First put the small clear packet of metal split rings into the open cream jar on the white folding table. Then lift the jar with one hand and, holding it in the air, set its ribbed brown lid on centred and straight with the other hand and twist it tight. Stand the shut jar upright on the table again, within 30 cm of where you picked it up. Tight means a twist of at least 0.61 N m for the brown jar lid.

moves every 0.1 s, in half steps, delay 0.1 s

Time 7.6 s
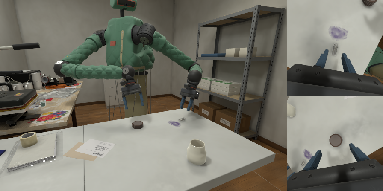C516 R484575455518591463403523509089e354521515 L562585468470592476439500579043e616530602

hold
R499494504 L499494504
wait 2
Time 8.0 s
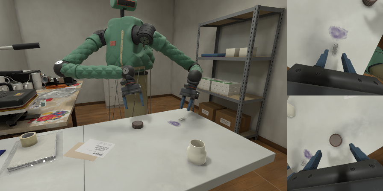C516 R484575455518591463403523509089e354520515 L562584469470592476439500579043e616530602

hold
L493508498
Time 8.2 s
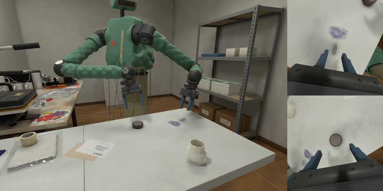C516 R484575455518591463403523509089e354520515 L562584469470592476439500579043e616530602

L488522496
L481540490500502500500
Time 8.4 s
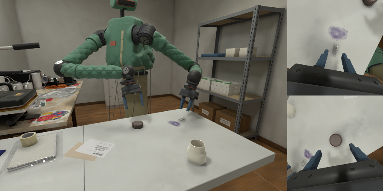C516 R484575455518591463403523509089e354521515 L561587468470592476439500579043e615531601

L478552486
L476554485500504500500
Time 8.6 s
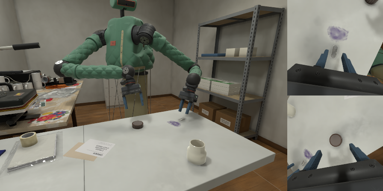C516 R484575455518591463403523509089e354521515 L559593466469592477439500579043e615534599

L480544490
L487526494
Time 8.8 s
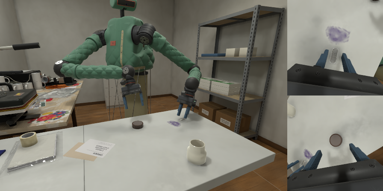C516 R484575455518591463403523509089e354520515 L557598465469592478440500580043e614535597

L493514498
hold
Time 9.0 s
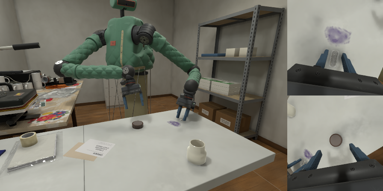C516 R484575455518591463403523509089e354520515 L556600464469592477440500580043e613536596

hold
L501496502498500501463
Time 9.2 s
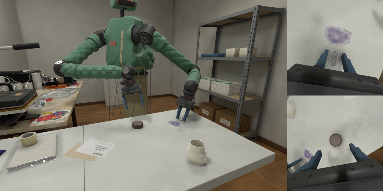C516 R484575455518591463403523509089e354520515 L556600464469592477440500580043e613536596

hold
L499498503
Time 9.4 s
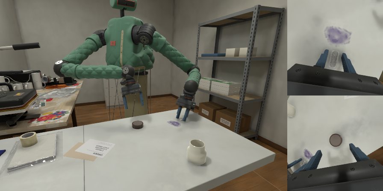C516 R484575455518591463403523509089e354520515 L556600464469592477440500580043e613536596

hold
hold
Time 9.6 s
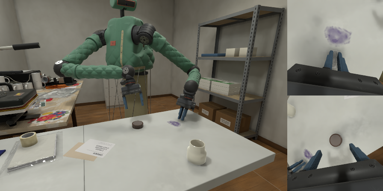C516 R484575455518591463403523509089e354520515 L556600464469592477440500580004e613537596

hold
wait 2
R501498502500498500500 L499490498
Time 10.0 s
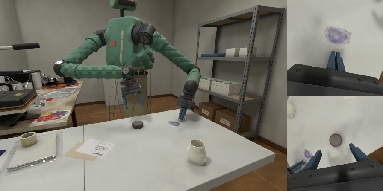C516 R484575455518591463403523509089e354521515 L556600464469592477440500580003e613537596

R500500500501494502500 L499478490498498501500
R501504497504490505500 L499464466495496504500
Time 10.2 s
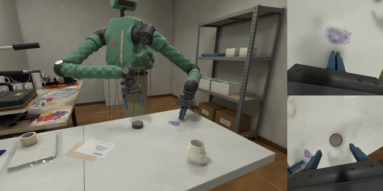C516 R485575455518591464403523508089e354520515 L556599464469592477440500580003e613536596

R502506495505488509500 L498456441491496510500
R504510494508484512500 L499456413486494515500
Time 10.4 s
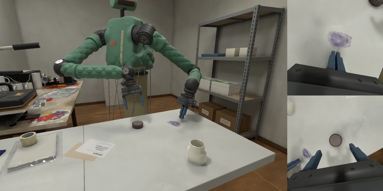C516 R485576454517593467402519503089e356518513 L556594457466590473439501579003e613538592

R504514492511480513500 L500460398483492517500
R505516490512476515500 L499462390481490517500e475542430
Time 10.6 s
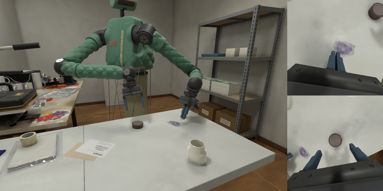C516 R485578453515595472401514497089e358516511 L556590446461586467437501577003e612541586

R505518490512474515500 L499462388481490517500e472544427
R505518490514472514500 L499462390481490519500e471540423
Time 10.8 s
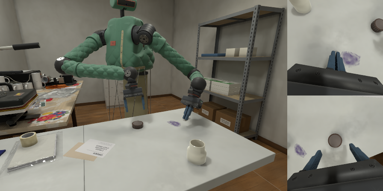C516 R486580452512597477401509488089e362514509 L555587434457581460434502575003e609545579

R505516490514472514500 L499462390481490519500e470536421
R507516491513472512500 L500462392481490517500e468534420
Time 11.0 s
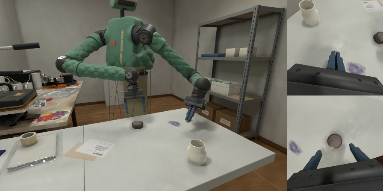C516 R487582450509598483403505478089e365511507 L556583422453575454431502572003e606549572

R507518491515472512500 L499462390481490517500e463534418
R505516490514474510500 L499460388481492517500e459532415
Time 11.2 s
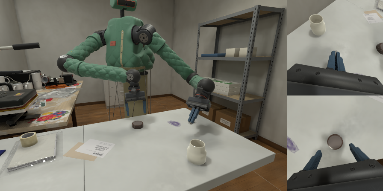C516 R488585449506599489405502468089e369510505 L556580410450569447429502570003e603552564

R503514490514476510500 L499462390481492519500
R502512493512480509500 L501462394481490517500
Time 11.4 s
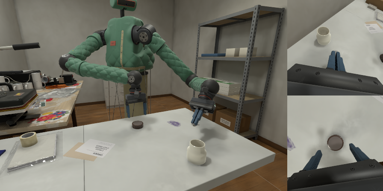C516 R488587448503600495408501460089e373509504 L555576398447562442427501568003e599555556

R505506496508484506500 L500464404484490516500
R502502499505490502500 L500470428488492513500
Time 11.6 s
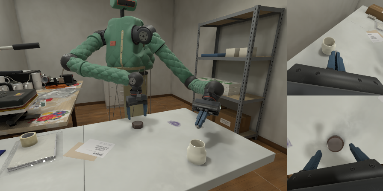C516 R488588447501600498410500456089e375509504 L556574390446557438425501566003e597556552

R500502500503494501500 L500478453490496508500
L500488481
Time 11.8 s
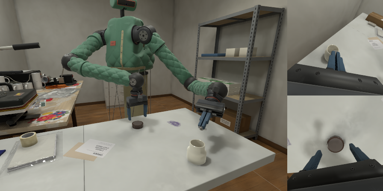C516 R489589447501600500412501452089e377508503 L556571382445551434423500564003e593557544

L499492496498498501500
hold
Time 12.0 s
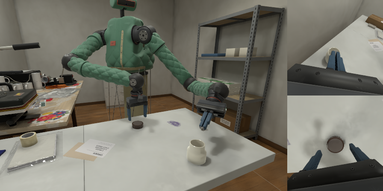C516 R489589447501600500412500452089e377508503 L556570381445551434423500564003e593558544

hold
hold
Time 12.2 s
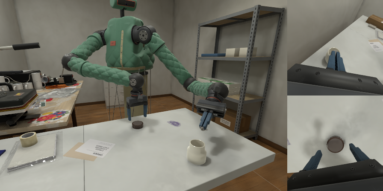C516 R489589447501600500412500452089e377508503 L556570381445550433423500564003e592558544

L492498496495500504500
L485500488488500508500
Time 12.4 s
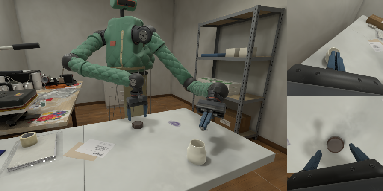C516 R489589447501600500412500452089e377508503 L555570381445549433423500564003e591558544

L475502477482500515500e439544477
L470502468477500519500
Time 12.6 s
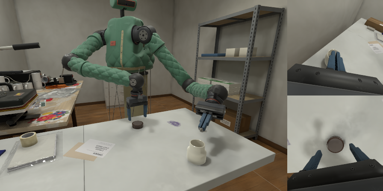C516 R489589447501600500412500452089e377509503 L553571378442542430423500564003e586562543

L467508467475500519500
L473514471478500516500
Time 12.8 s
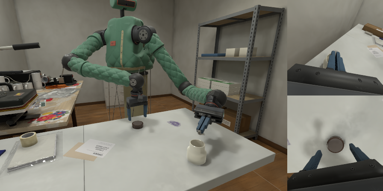C516 R489589447501600500412500452089e377509503 L550572374439532427423500564003e578568541

L483522483487500511500
L491528493
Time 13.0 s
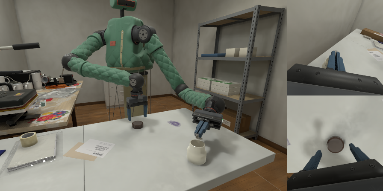C516 R489589447501600500412500452089e377509503 L548575372438525426423500564003e573571539

L496526499
L498516501500500500540
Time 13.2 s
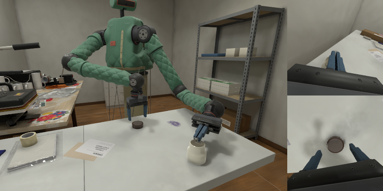C516 R489589447501600500412500452089e377509503 L547578372438524426423500564003e571572539

L498506501500500500540
L499500503500500500540
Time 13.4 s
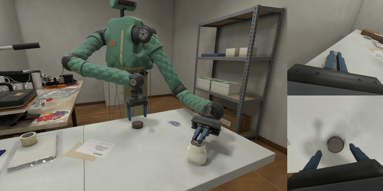C516 R489589447501600500412500452089e377509503 L547580371438524426423500564033e570572539

L499496503500500500540
L499496503500500500540
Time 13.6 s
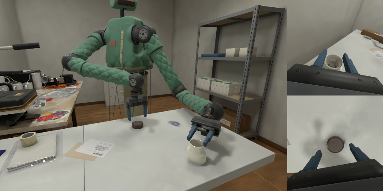C516 R489589447501600500412500452089e377509503 L547580371438524426423500564061e570572539

L499496503500500500524
hold
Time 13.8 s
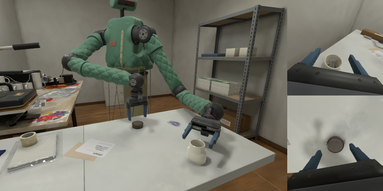C516 R489589447501600500412500452089e377509503 L547580371438524426423500564096e570572539

hold
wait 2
R499510503501500502497 L501512502
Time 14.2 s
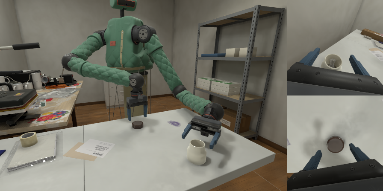C516 R489589447501600500412500452089e377509503 L547580371438524426423500564096e570572539

R499528503501500502492 L501532502499500498493
R499544503 L501550502e467514484
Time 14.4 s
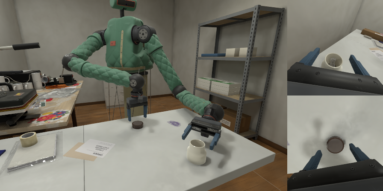C516 R489592447500600500412500452081e378510503 L547583371438525426423500564096e569573539

R497548503 L498556501498500501490e462514484
R497538503 L498546501e471510485
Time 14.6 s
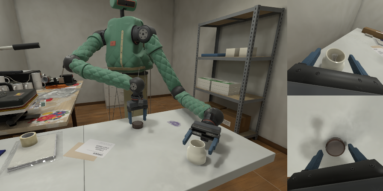C516 R488597447500600500412500452081e379512504 L547590371438524426423500564086e565575538

R499520503 L499524503e482504485
R499506503 L499506504
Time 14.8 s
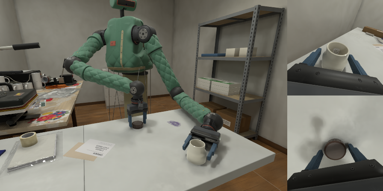C516 R488600447500600500412500452081e380514505 L547593371438524426423500564086e564575538

hold
L501496502
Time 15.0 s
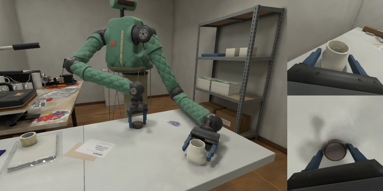C516 R488600447500600500412500452081e380514505 L547593371438524426423500564086e564575538

R499498503500500500469 L501496502500498500470
hold
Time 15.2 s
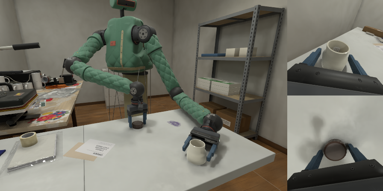C516 R488600447500600500412500452075e380514505 L547594371438524425423500564080e564575538

L499496503
hold
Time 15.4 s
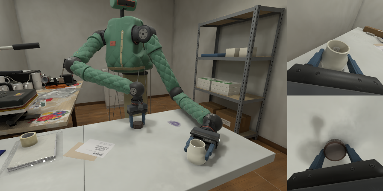C516 R488600447500600500412500452065e380514505 L547594371438524425423500564070e564576538

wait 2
R499482503 L499486503
R499464503 L496474506
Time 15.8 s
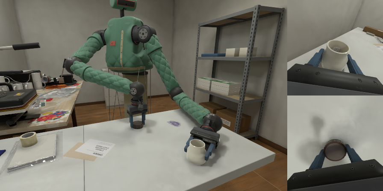C516 R488600447500600500412500452065e380514505 L547594371438524425423500564070e564576538

R498436501e501480491 L485460518
R501416502e498472488 L472456535
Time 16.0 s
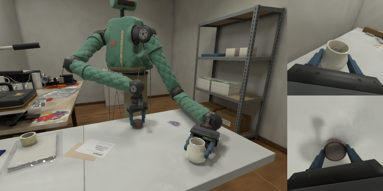C516 R488594447500600500412500452065e378511504 L546590372438524425423500563070e565575540

R501398504e497460484 L453464559
R499392504e496454482 L438476577500502500500
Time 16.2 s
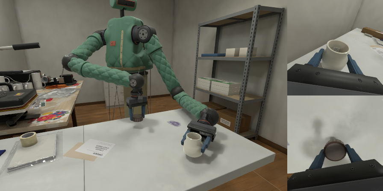C516 R488584447500600500412500452065e376507502 L542586378439524425423500563070e567576546

R499390503e497452484 L429484587
R500400500e502458487 L427488587
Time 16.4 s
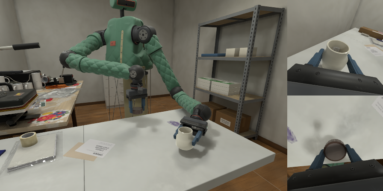C516 R488573447500600500412500452065e375501501 L535585387438525425423500564070e566578554

R502418499 L426488590
R504446499 L429486587e480516569
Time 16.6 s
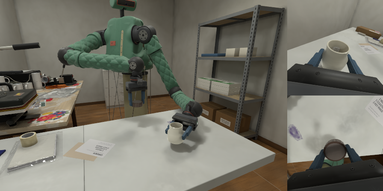C516 R489564447500600500412500452065e374497500 L527584396438525425423500564070e565579564

R505470496 L429486587e475516568
R504486494 L427486587e473514569
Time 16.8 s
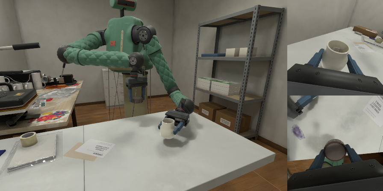C516 R489560446500600500412500452065e375495499 L519583405438525425423500564070e563581572

R505496496 L427486587e473510567
R507498495 L426486590e470510570
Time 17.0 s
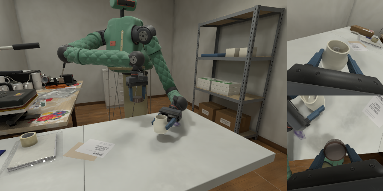C516 R489560445500600500412500452065e375495499 L514582412438525425423500564070e562581576

R507498495 L427486587
R504498494 L428486585
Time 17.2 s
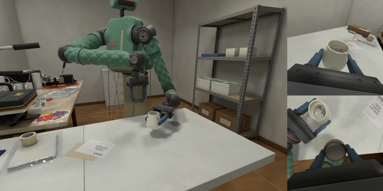C516 R490560445500600500412500452065e377495498 L504580423438525425423500564070e557583588

R504498494 L430488584
R505502496 L434488578
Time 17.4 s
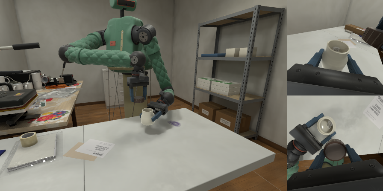C516 R491560444500600500412500452065e377495498 L499580429438524425423500564070e555583592

R504510499 L449490560
R502516499 L469492538
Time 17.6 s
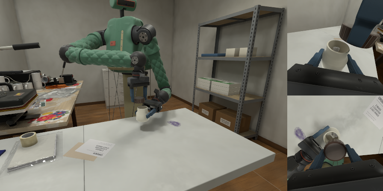C516 R491562443500600500412500452065e378495498 L491579438438524425423500564070e549583603

R500514500 L485496518
R501510502
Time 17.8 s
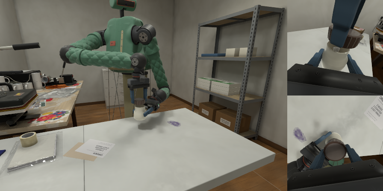C516 R492564443500600500412500452065e379496499 L490578440438524425423500564070e548583604

hold
hold
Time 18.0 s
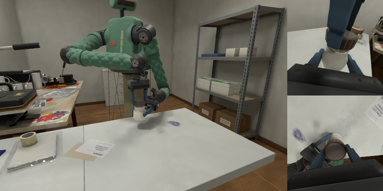C516 R492565443500600500412500452065e379497499 L490579440438524426423500564070e548583604

L499496504
hold
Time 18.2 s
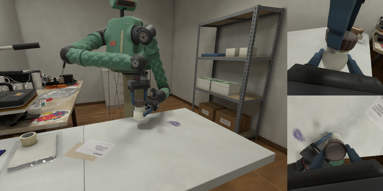C516 R492564443500600500412500452065e379497499 L490579441438524426423500564070e548583604

L499496503
hold
hold
